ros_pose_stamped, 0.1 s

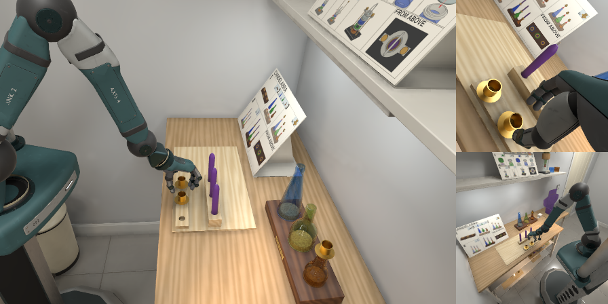R 411 278 88, 0 0 -100, 80 60 0, 45, tips 15 17 124, 22 77 125, 4 77 125. Base. Camera 634 -458 793, -10 80 -59, 98 17 7
pose: {position: {x: 0.4106, y: 0.2776, z: 0.0876}, orientation: {x: 0.448, y: 0.894, z: -0.001, w: 0.002}}
gripper: {position: 0.0452}
thumb: {thumb_x: 0.0153, thumb_y: 0.0166, thumb_z: 0.1241}
index: {index_x: 0.0215, index_y: 0.0766, index_z: 0.1248}
middle: {middle_x: 0.0043, middle_y: 0.0770, middle_z: 0.1252}
base: {forward: 0.0000, left: 0.0000, turn_left: 0.000}

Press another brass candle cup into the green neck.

pose: {position: {x: 0.4091, y: 0.2810, z: 0.0830}, orientation: {x: 0.449, y: 0.894, z: 0.000, w: 0.002}}
thumb: {thumb_x: 0.0145, thumb_y: 0.0167, thumb_z: 0.1241}
index: {index_x: 0.0215, index_y: 0.0767, index_z: 0.1248}
middle: {middle_x: 0.0044, middle_y: 0.0770, middle_z: 0.1251}
base: {forward: 0.0001, left: 0.0000, turn_left: 0.000}
